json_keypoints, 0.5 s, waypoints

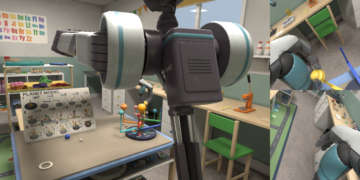R 883 -410 351, 1 0 -100, 100 0 1, 119, tips 21 -14 152, 30 130 154, 6 130 155. L 682 -145 197, 0 0 -100, -34 94 0, 23, tips 20 -35 153, 34 -77 154, 9 -79 154. Camera -546 316 536, 94 -29 -20, -29 -96 3
{"right": {"points": [882.4, -409.9, 471.3, 813.6, -410.0, 350.9, 952.6, -409.7, 351.7], "thumb": [21.3, -13.6, 151.9], "index": [29.9, 129.6, 153.6], "middle": [5.8, 130.3, 154.5]}, "left": {"points": [681.9, -145.3, 316.7, 674.6, -125.0, 196.7, 689.4, -165.2, 196.6], "thumb": [20.0, -35.0, 152.9], "index": [34.3, -77.5, 154.3], "middle": [8.6, -79.1, 153.9]}}

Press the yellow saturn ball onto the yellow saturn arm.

{"right": {"points": [883.3, -410.3, 471.5, 814.5, -410.3, 351.1, 953.5, -410.0, 351.9], "thumb": [21.2, -13.5, 151.9], "index": [30.0, 129.5, 153.6], "middle": [5.7, 130.2, 154.5]}, "left": {"points": [682.5, -145.4, 318.2, 677.2, -131.8, 198.3, 686.7, -157.8, 198.1], "thumb": [24.1, -64.2, 143.1], "index": [31.7, -62.9, 149.4], "middle": [8.1, -66.2, 148.9]}}
